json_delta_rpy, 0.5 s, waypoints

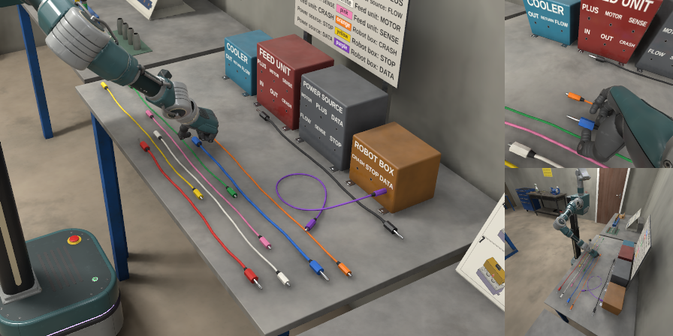R 403 -347 28, -8 42 -90, 100 0 -9, 16, tips 17 25 107, 17 69 108, 6 44 74, -10 40 66, -21 39 59. Base. Camera -222 -1772 989, 40 72 -57, 87 -49 0

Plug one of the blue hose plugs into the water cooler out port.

{"arm": {"position": {"x": 3.7, "y": -0.2, "z": -28.0}, "rotation": {"roll": 0.2, "pitch": -0.3, "yaw": -0.1}, "thumb": {"thumb_x": -0.3, "thumb_y": -0.2, "thumb_z": 0.0}, "index": {"index_x": -0.5, "index_y": 0.1, "index_z": -0.1}, "middle": {"middle_x": 0.0, "middle_y": -0.1, "middle_z": -0.1}, "ring": {"ring_x": -0.1, "ring_y": -0.1, "ring_z": 0.0}, "little": {"little_x": -0.4, "little_y": 0.3, "little_z": -0.2}}, "base": {"forward": 0.0, "left": 0.4, "turn_left": 0.0}}
